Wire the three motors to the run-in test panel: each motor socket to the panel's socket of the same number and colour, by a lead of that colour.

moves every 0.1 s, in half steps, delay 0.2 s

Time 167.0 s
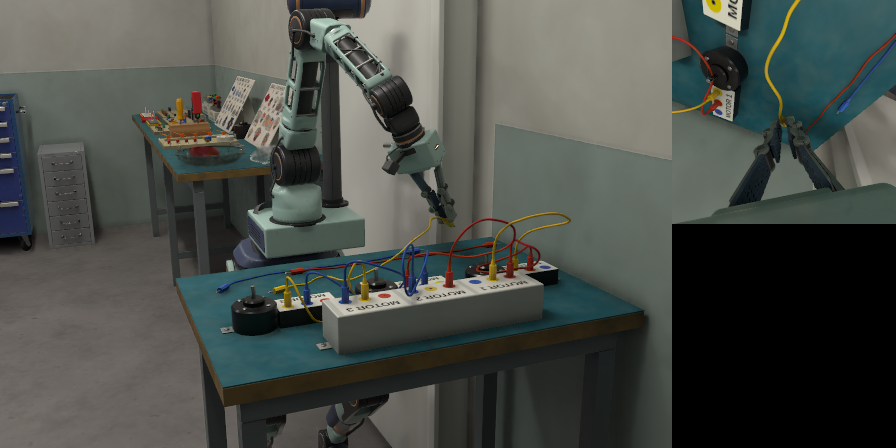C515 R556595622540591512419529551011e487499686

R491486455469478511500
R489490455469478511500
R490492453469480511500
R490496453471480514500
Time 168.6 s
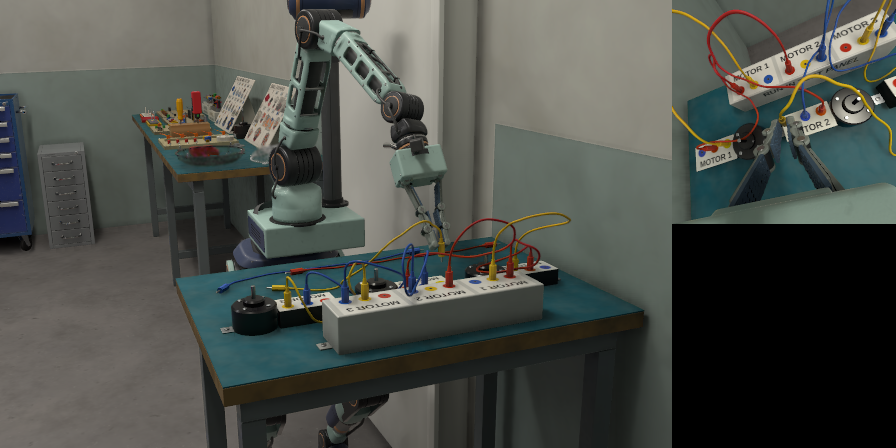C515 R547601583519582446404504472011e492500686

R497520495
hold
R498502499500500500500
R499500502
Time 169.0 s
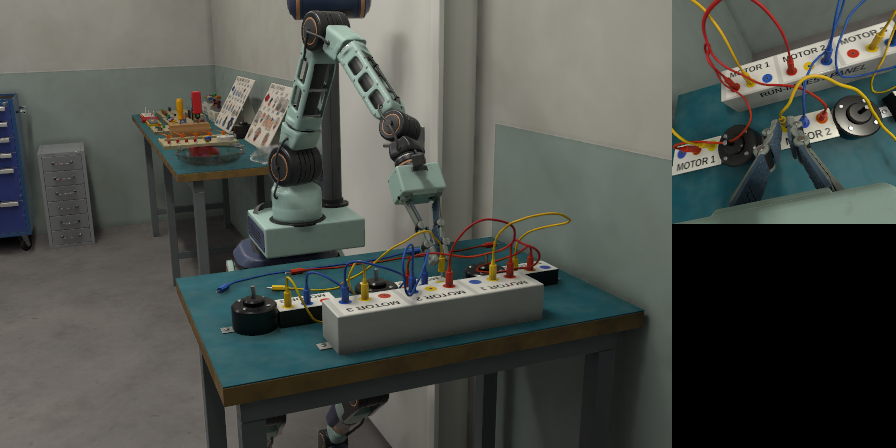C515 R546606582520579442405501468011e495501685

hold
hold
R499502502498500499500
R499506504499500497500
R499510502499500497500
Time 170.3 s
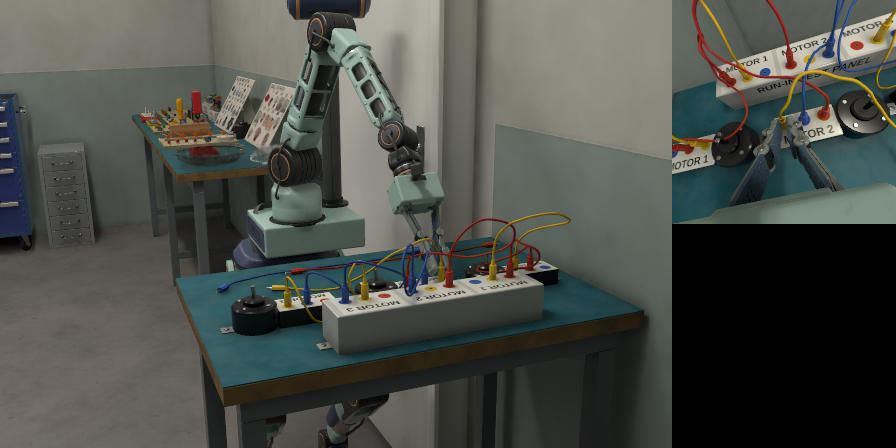C515 R546611582521578440405501468011e499502685

R497532503
R496528505
hold
hold
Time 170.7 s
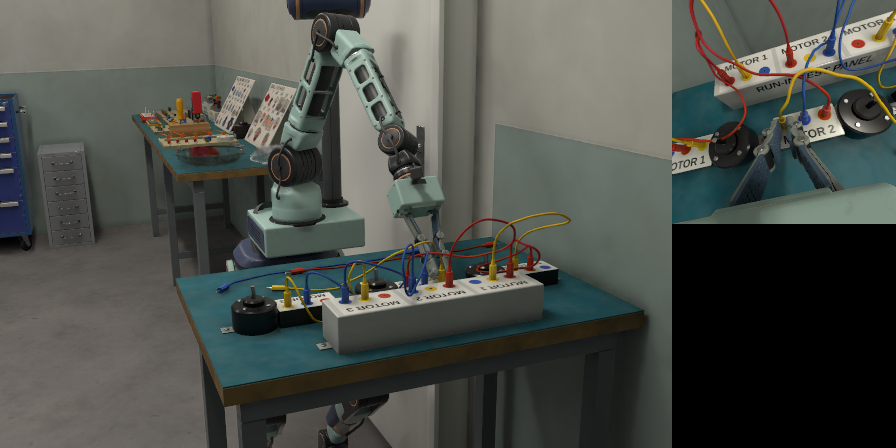C515 R546612582521577439405501468011e501503685

R499526504
R499514502
R499500502
R497498501506500502500
hold
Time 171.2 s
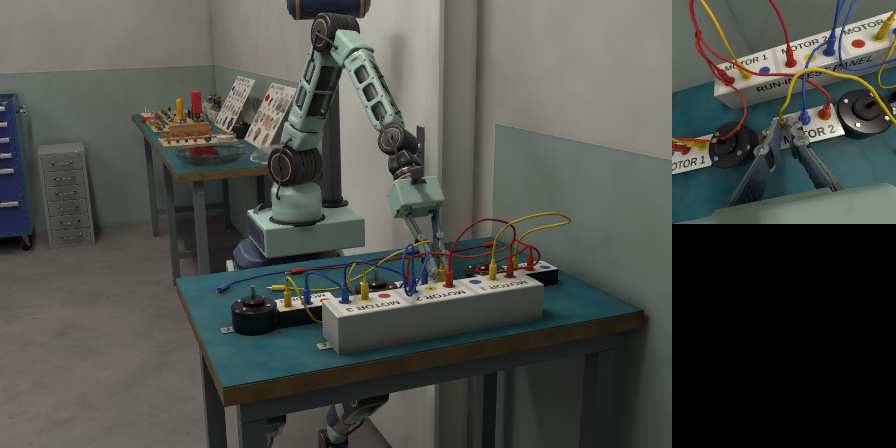C515 R546612582520578440405500468011e500502685

hold
R499498502502500501511
hold
hold
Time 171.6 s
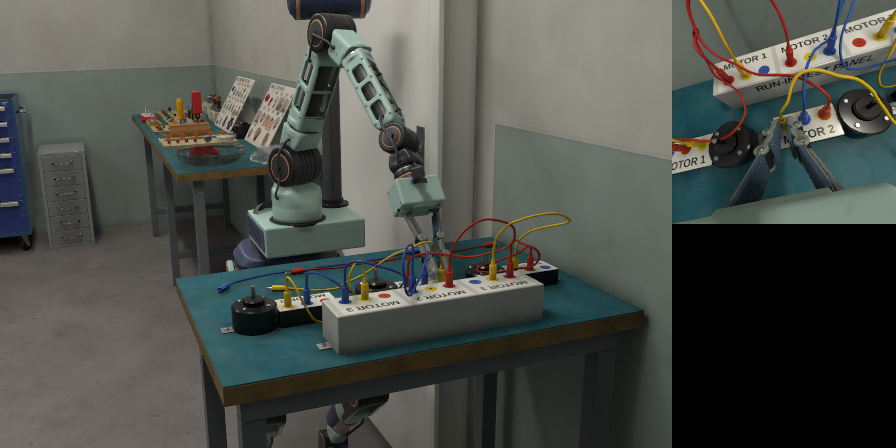C515 R546612582520579442405501468011e499502684

hold
R498498499
R497488503499500502500
R493474508501498503500
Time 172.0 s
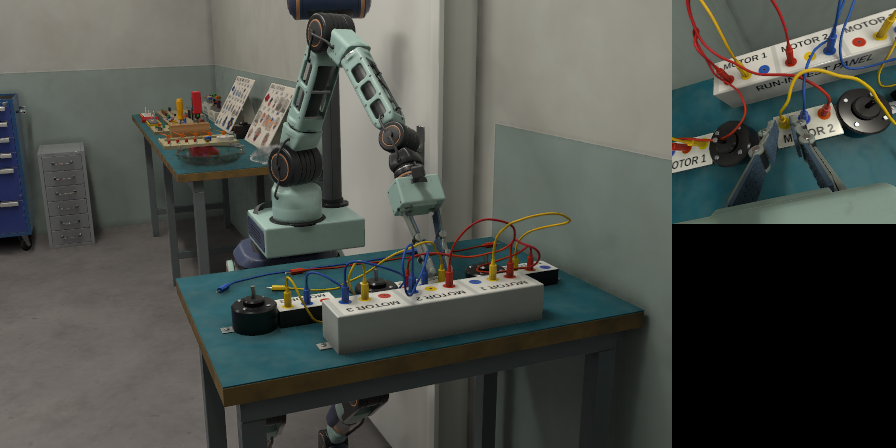C515 R546612582520579442405501468022e498502684

R486458512508496509500
R475446513512492516500
R470444516516486522500
R463452518519484525500
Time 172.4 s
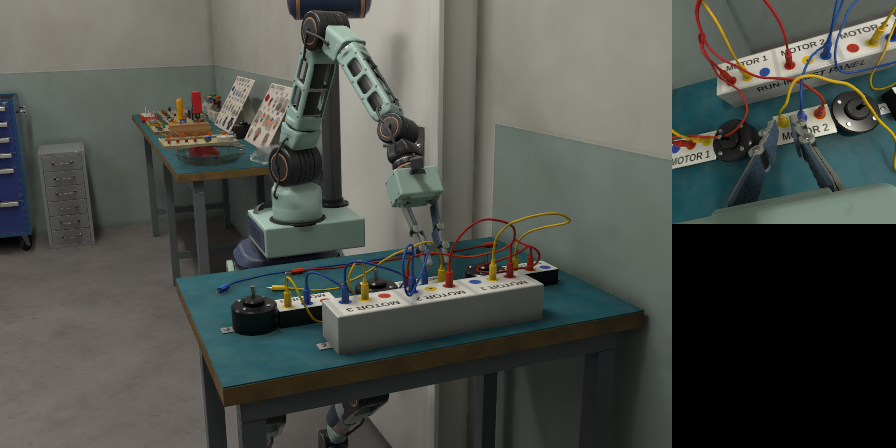C515 R544605584518582445406497466022e491500687

R453462515523482526500
R448472513523482526500
R442482511523482526500
R440492511521484526500
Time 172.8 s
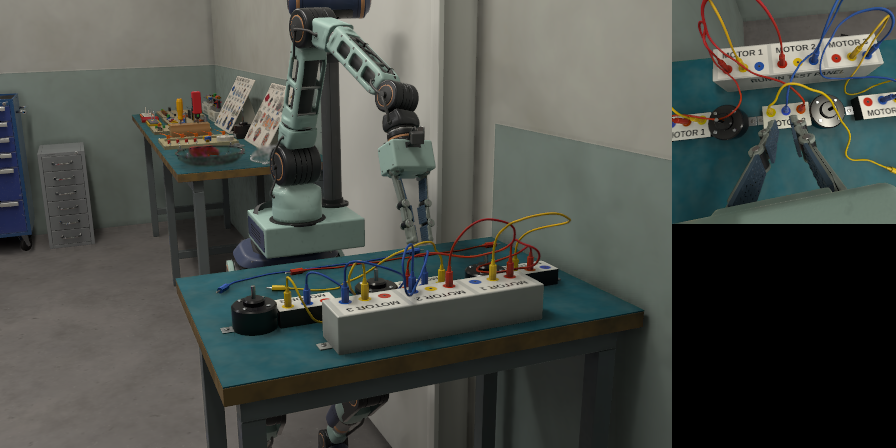C515 R537596588509590458412488455022e488499687

R439498508521484527500
R437504506521484527500
R440508504523484528500
R440512504523484526500
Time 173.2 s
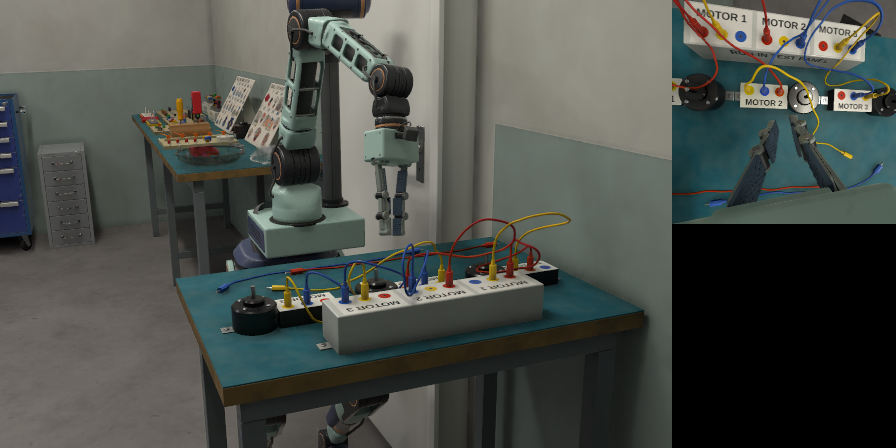C515 R522593590494597475423480439022e487500682

R440514504521482526500
R439516506521482527500
R443518507521482527500
R446520506521484527500
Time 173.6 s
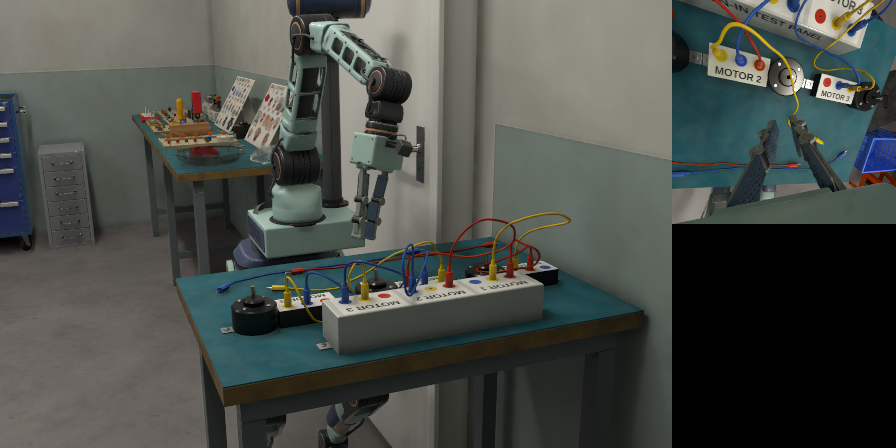C515 R509596591478597489437477426022e489504675

R445520508521484527500
R447524509521484526500
R447528509521482526500
R449530509521482527500
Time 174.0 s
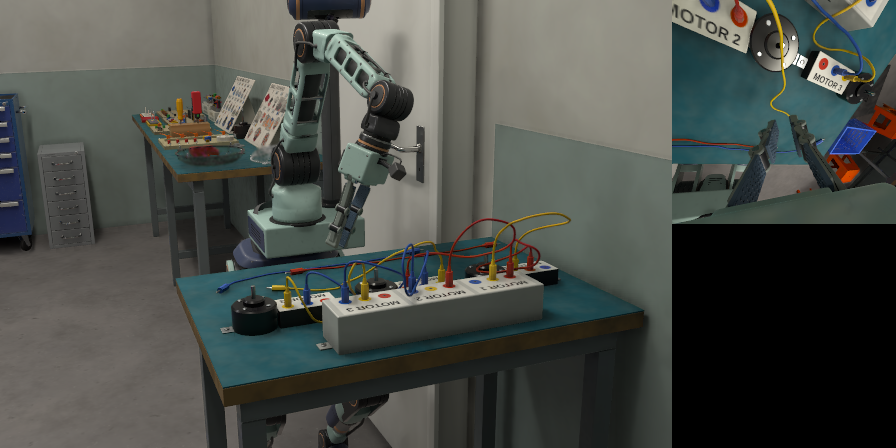C515 R498599593462592499450478416022e490507670

R455530509521484526500
R460530508518486522500
R469522507514490517500
R479514506509492511500
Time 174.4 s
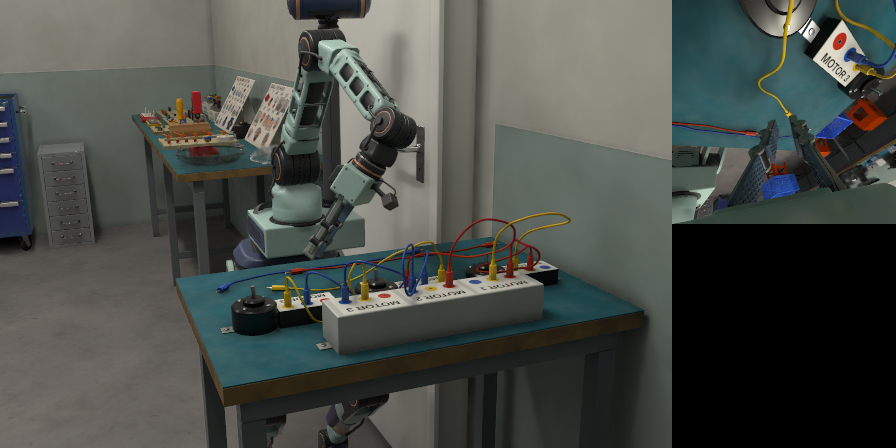C515 R486607595443582508466485407022e494513662

R491508503505496506500
hold
hold
hold
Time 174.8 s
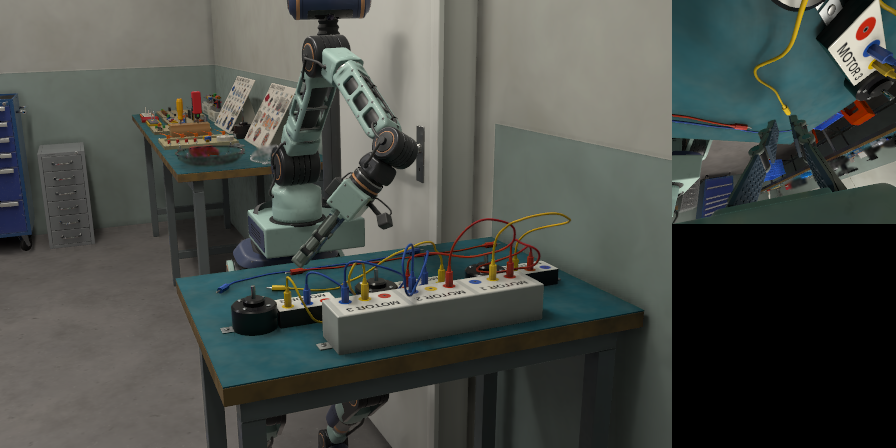C515 R482609596436577510472489405022e495514661

R496504499501498503500
R490510497506496508500
R480520496510492514500
R474530496515488519500
R471536497517486520500
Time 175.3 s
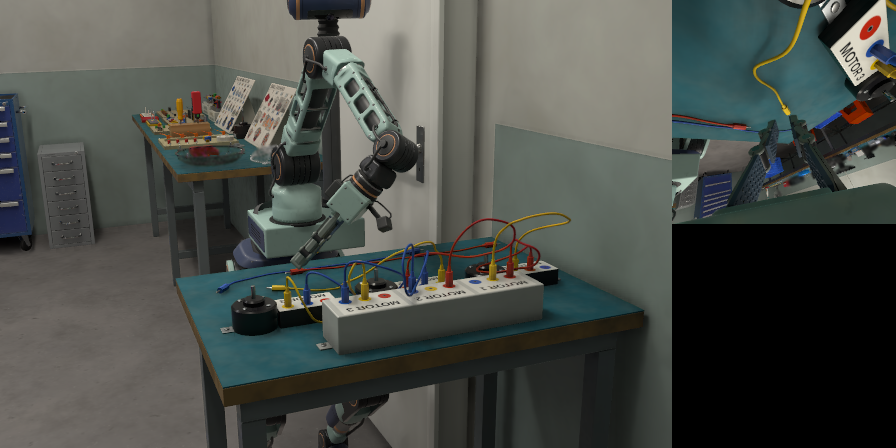C515 R481611595433574510474490404022e497517658

R473538498517488520500
R477536499512490516500
R484532499507494511500
R489520501
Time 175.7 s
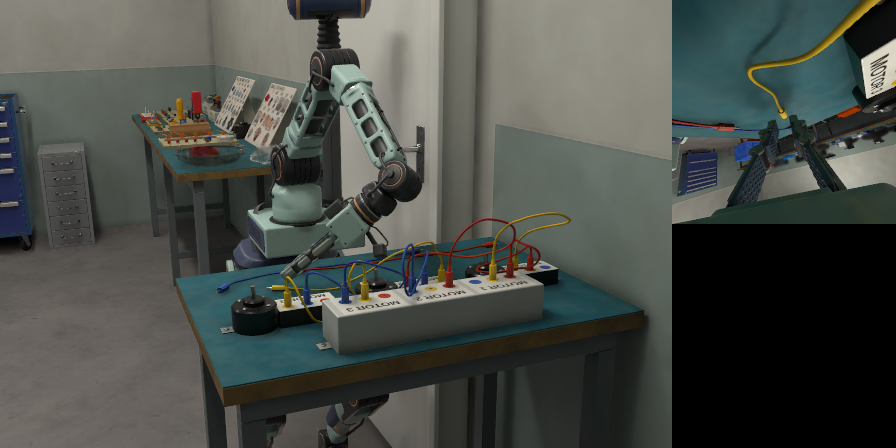C515 R475619595422562512484499401022e501524652

R496512501
hold
hold
R500500500500500500478
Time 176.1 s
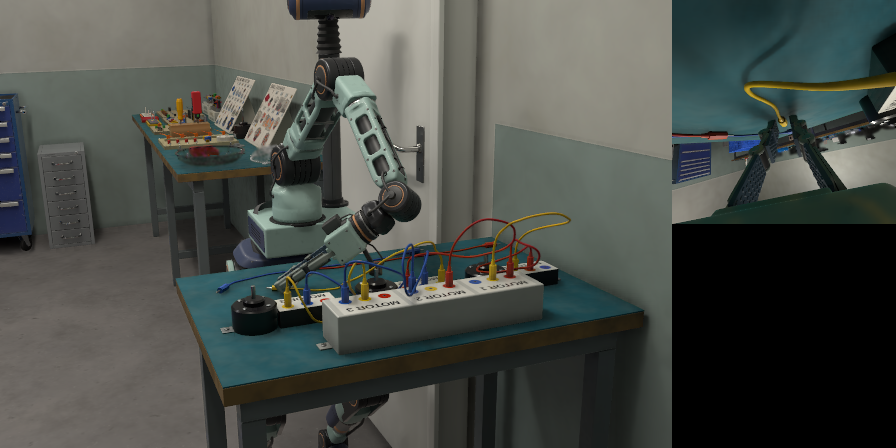C515 R473623595420559512486501401022e501526650

hold
hold
hold
hold
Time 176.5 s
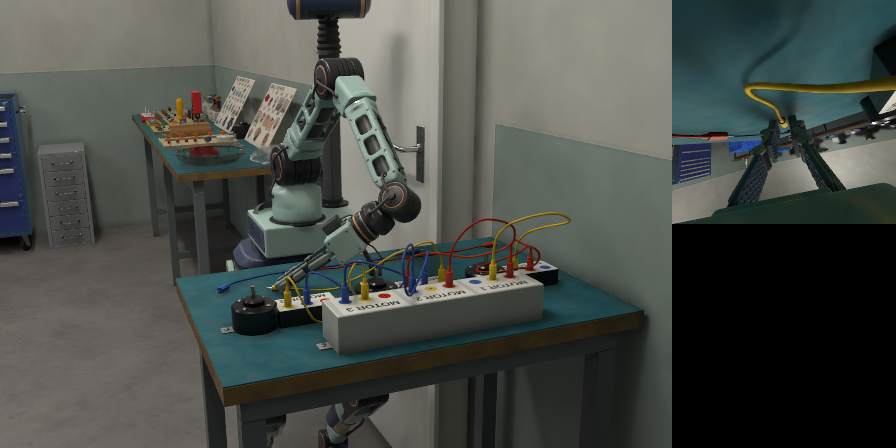C515 R473623595420559512486501401013e501526650

hold
hold
hold
R503488499499500497500
R506474495496502492500
